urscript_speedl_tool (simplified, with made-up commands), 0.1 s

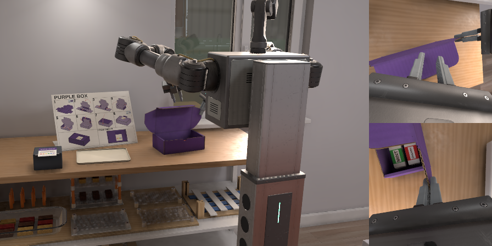R 101 477 2176, -42 91 -4, -42 -15 90, 2. L -25 388 2081, 22 84 50, 97 -22 -6, 26. Base. Camera 647, 1 24 97, 100 -3 0

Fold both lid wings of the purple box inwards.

right: speedl(in_tool([0.000, 0.000, 0.000, 0.00, 0.00, 0.00]), a=5)
right: rq_move(254)
left: speedl(in_tool([-0.139, -0.248, -0.076, -0.13, -0.30, 1.69]), a=5)
left: rq_move(195)
set_base([0.000, 0.000, 0.00])
